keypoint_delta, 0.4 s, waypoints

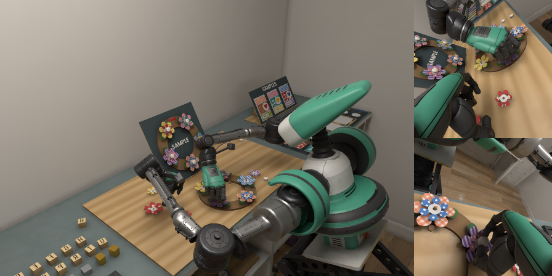R 26 789 1041, 0 100 0, 31 0 -95, 6, tips 18 31 107, 19 61 108, 6 44 69, -10 41 61, -21 40 55. L -131 731 969, 1 100 1, -45 1 -89, 29, tips 16 -17 107, 16 -77 107, 7 -44 74, -10 -40 66, -21 -40 59. Base. Camera 829, -1 45 89, 100 2 0

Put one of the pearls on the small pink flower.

R500506500501501495498501503t500501499i500499500m500500500r500500500l501500500 L500500500498500496502500504t500500500i500500500m500500500r500500500l500500499 B500500500
